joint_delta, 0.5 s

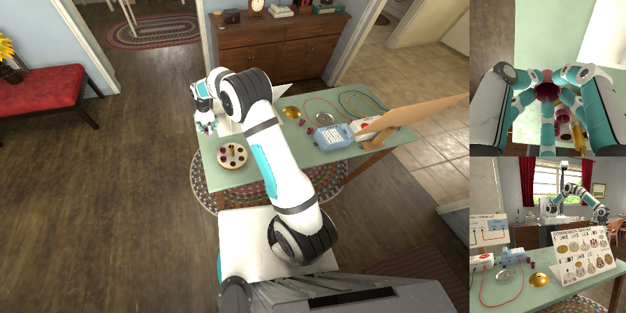R joints -23 50 78 0 52 148, 653 253 105, 1 0 -100, -58 -81 -1, 28, tips 0 -23 146, 21 -7 145, 13 17 146, -13 18 145, -21 -7 146. Torso joints 685. Base. Camera 12 181 836, 52 -6 -85, -12 -99 0

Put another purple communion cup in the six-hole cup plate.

R542330689500487330485t500504498i495502498m495494497r503496498l505502498
